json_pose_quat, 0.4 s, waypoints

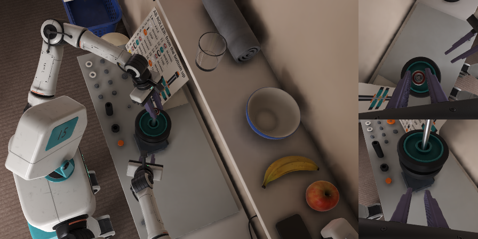R 387 -3 216, 31 53 -79, 87 -50 0, 29. L 463 121 358, 22 -30 -93, -82 -58 0, 34. Base. Camera 186 -373 1586, 26 32 -91, 92 -38 13
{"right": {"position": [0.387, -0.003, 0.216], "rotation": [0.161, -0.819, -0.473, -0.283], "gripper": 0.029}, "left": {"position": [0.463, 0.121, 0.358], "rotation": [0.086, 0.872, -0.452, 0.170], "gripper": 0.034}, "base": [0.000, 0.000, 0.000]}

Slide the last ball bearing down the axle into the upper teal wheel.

{"left": {"position": [0.463, 0.121, 0.301], "gripper": 0.024}}
